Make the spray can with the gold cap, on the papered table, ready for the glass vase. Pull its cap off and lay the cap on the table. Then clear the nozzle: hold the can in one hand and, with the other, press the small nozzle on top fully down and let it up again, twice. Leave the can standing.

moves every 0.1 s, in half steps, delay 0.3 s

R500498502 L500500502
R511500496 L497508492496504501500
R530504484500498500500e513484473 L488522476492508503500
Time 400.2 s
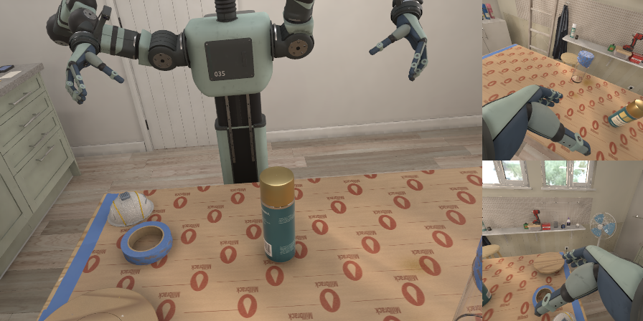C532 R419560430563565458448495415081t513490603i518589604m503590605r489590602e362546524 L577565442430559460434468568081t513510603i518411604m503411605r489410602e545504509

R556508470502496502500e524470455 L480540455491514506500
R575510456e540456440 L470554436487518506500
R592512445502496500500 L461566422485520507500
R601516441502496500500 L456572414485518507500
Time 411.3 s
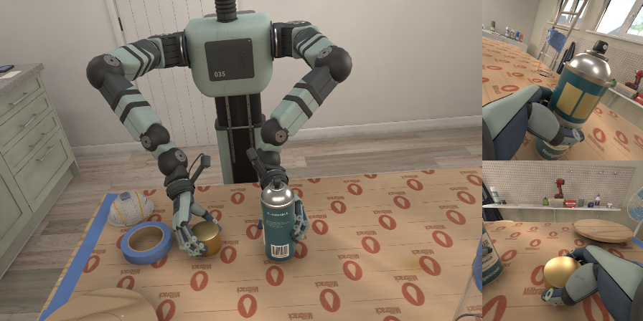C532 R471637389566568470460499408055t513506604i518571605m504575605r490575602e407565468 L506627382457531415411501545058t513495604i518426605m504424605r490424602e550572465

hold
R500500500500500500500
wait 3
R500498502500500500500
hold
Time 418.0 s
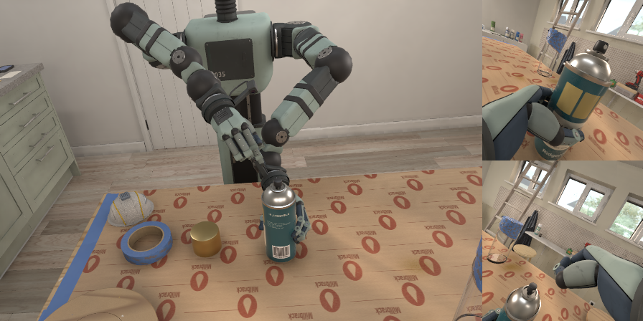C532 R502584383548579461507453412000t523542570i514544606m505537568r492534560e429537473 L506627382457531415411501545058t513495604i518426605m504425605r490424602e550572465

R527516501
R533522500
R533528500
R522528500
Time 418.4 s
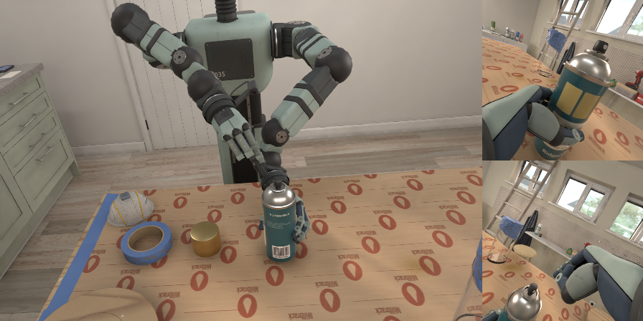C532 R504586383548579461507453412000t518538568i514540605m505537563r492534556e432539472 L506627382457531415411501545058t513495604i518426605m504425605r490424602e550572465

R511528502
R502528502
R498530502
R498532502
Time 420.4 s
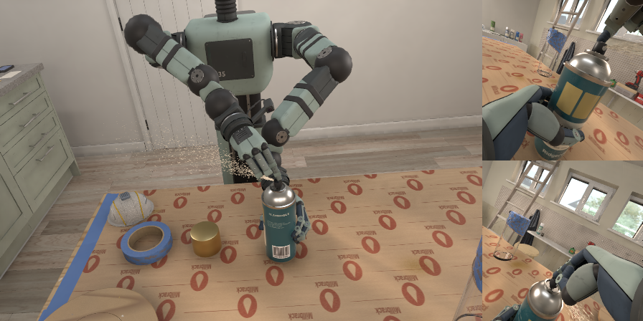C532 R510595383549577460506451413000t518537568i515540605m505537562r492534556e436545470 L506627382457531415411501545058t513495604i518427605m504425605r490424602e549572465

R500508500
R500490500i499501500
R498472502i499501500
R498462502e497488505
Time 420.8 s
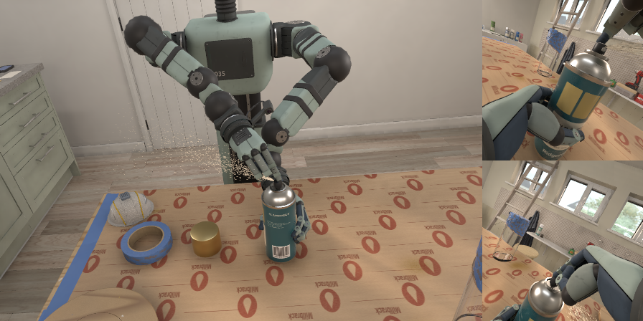C532 R510595383549578460506452413000t518537568i515540604m505537562r492534556e436544470 L506627382457531415411501545058t513495604i518427605m504425605r490424602e549572465

R498458502i500501500e496490503
R498470502i500501500
Ri500501500
Ri500501500
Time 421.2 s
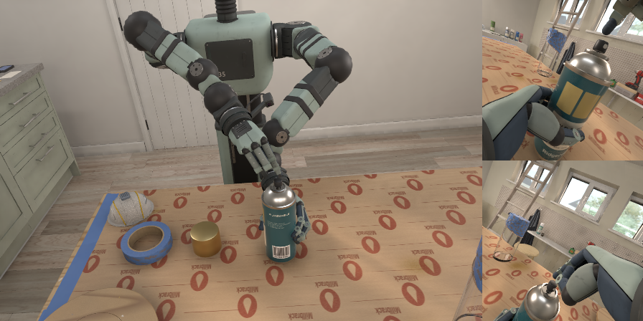C532 R509588382548579461507453412000t518537568i515539604m505537562r492534556e436541471 L506627382457531415411501545058t514495604i518427605m504425605r490424602e550572465

Ri500501500
Ri500501500 Lt500472496i499515499m500509499r500505500
Ri499500500 Lt500489500i500506500m500503500r500502500
Ri499500500 Lt500501500i500499500m500499500r500499500
Ri500501501
Ri500502501 Lm500499500r500499500
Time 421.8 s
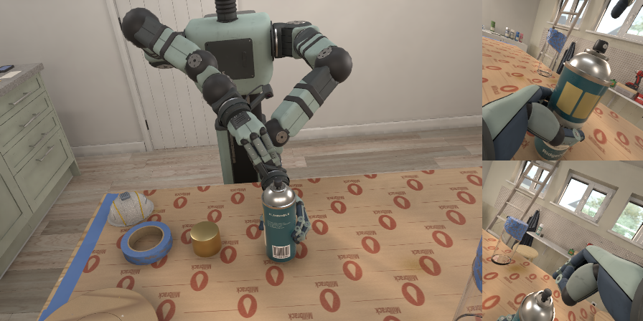C532 R509587382548579461507453412000t518537568i515538604m505537562r492534556e436540471 L506627382457531415411501545060t514497604i518426605m504424605r490424602e550572465

Lt499500500i500499500m500499500r500499500
Lt500502500i500498500m500497500r500497500
Lt500506500i500494500m500494500r500494500
Lt499508500i499491500m500492500r500492500
Lm500493500r500493500
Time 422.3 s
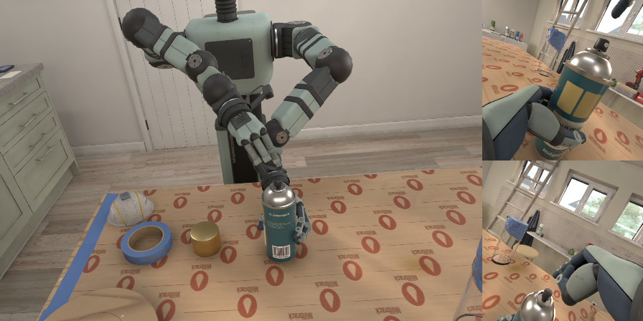C532 R509587382548579461507453412000t518537568i515540605m505537562r492534556e436540471 L506628382457531415411500545064t514499604i518424605m504422605r490422602e550572465

Li500497500
Lt500500501m500499500r500499500
R497498505 Lt500501500i500499500
R485492509 L504492509500506500500t500503499i500496499m500497500r500497500
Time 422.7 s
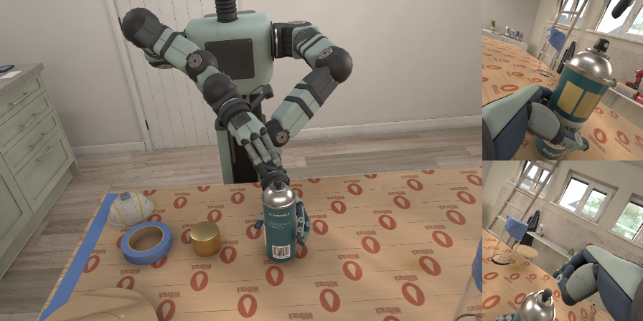C532 R509587382548579461507453412000t518537568i515540605m505537562r492534556e436540472 L506627382457531415411500545080t513507604i518415605m504413605r490413602e550572465

R470486512 L510488521500512500500t500504499
R456480516 L520482533500516500500
R449476519 L526476542500516500500
R445474520 L535472547500516500500
R445476520 L539472548500518500500
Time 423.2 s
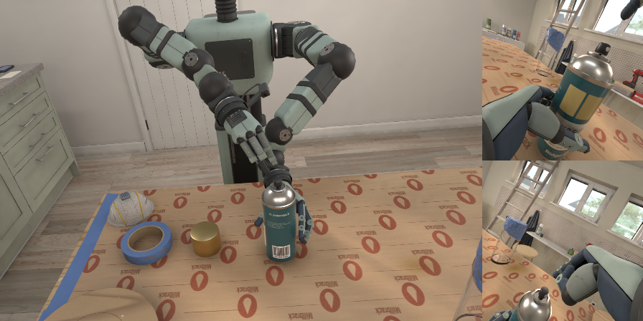C532 R505585383548579461507453412000t518537568i515540605m505537562r492534556e430537473 L508626384453531418413500550081t513510603i518412604m504411605r490410602e554566466

R447478520 L540472544500518500500
R446478518 L542472539500518500500
R450480515 L541474533500516500500
R458482514 L539476525500516500500
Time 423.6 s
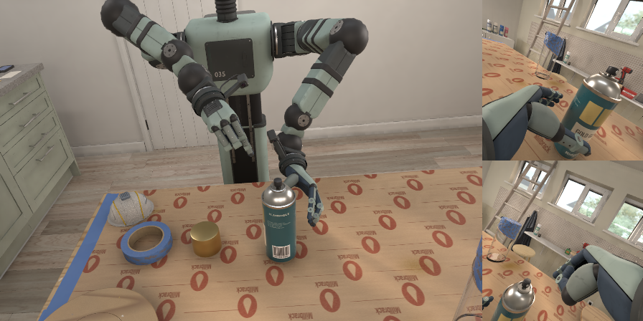C532 R494580387548579461507452412000t518537568i515540605m505537562r492534556e420532477 L515621394443531424420500560081t513511603i518411604m504411605r490410602e560550471

R470484512 L534482518500516500500
R477490510 L526486511500512500500
R487494506 L515492505
L505496503498502500500
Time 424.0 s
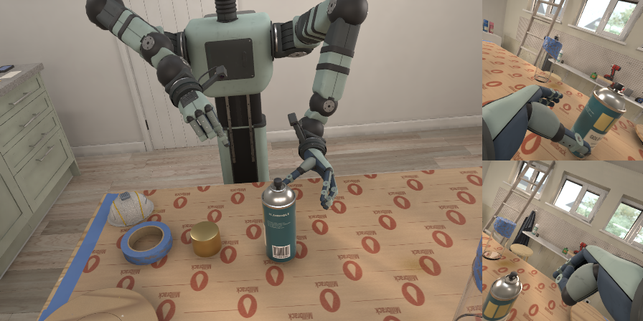C532 R484577390548579461507452412000t518537568i515540605m505537562r492534556e412529481 L523616400434531431428500569081t513511603i518411604m504411605r490410602e557539475

hold
hold
hold
hold
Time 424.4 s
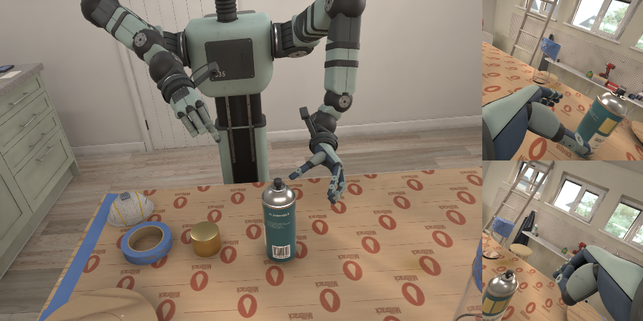C532 R482576390548579461507453412000t518537568i515540605m505537562r492534556e411529482 L526615401431531434431500572081t513511603i518411604m504411605r490410602e557539475

L499498504
hold
hold
L498498502
hold
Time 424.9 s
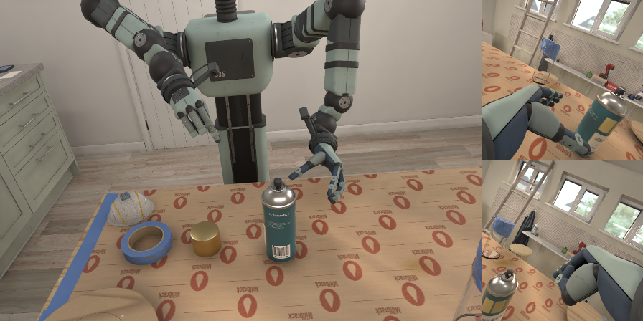C532 R482576390548579461507453412000t518537568i515540605m505537562r492534556e411529482 L526615401431531434431500572081t513511603i518411604m504411605r490410602e557539475

hold
hold
hold
hold
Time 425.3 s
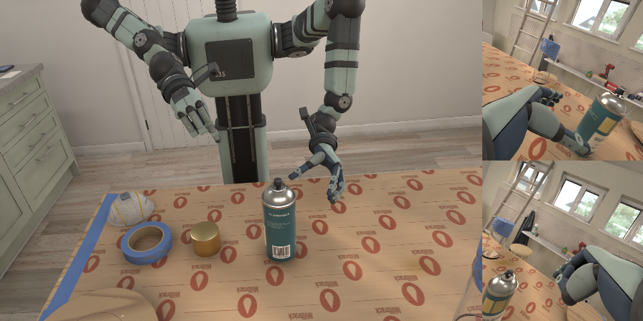C532 R482576390548579461507453412000t518537568i515540605m505537562r492534556e411529482 L526615401431531434431500572081t513511603i518411604m504411605r490410602e557539475

hold
hold
hold
hold
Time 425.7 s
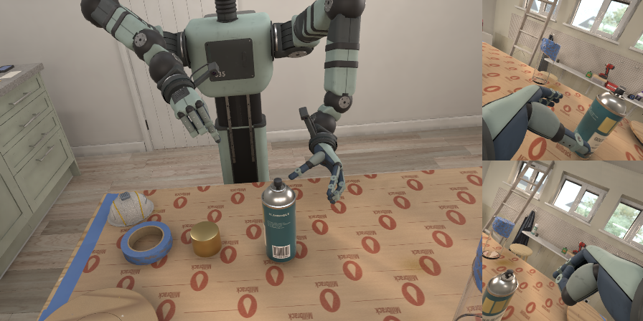C532 R482576390548579461507453412000t518537568i515540605m505537562r492534556e411529482 L526615401431531434431500572081t513511603i518411604m504411605r490410602e557539475

done
